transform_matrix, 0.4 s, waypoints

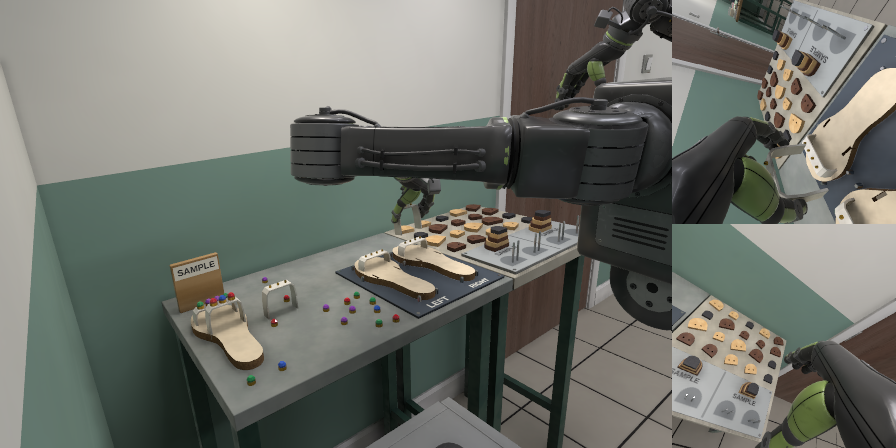R 395 -271 350, 0 0 -100, 100 0 0, 96, tips 15 -12 123, 21 106 124, 4 106 125, -13 107 122, -28 104 102. L 522 133 131, 48 9 -87, -16 99 1, 63, tips 15 -8 124, 24 -87 125, 6 -86 125, -11 -43 55, -22 -42 51. Camera -267 688 424, 86 -40 -30, -44 -90 -7
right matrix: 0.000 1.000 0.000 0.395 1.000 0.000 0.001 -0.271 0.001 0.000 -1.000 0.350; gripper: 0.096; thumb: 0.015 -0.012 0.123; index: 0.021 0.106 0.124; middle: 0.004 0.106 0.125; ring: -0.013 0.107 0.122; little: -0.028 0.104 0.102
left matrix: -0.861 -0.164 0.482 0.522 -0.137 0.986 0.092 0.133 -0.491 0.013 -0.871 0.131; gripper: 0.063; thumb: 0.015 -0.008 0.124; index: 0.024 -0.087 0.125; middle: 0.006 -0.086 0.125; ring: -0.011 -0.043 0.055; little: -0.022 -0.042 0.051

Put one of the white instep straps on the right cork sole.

right matrix: 0.000 1.000 -0.001 0.395 1.000 0.000 -0.001 -0.272 -0.001 -0.001 -1.000 0.350
left matrix: -0.862 -0.163 0.479 0.513 -0.138 0.987 0.088 0.083 -0.487 0.010 -0.873 0.084; gripper: 0.049; thumb: 0.016 -0.029 0.122; index: 0.023 -0.076 0.125; middle: 0.006 -0.077 0.124; ring: -0.010 -0.043 0.056
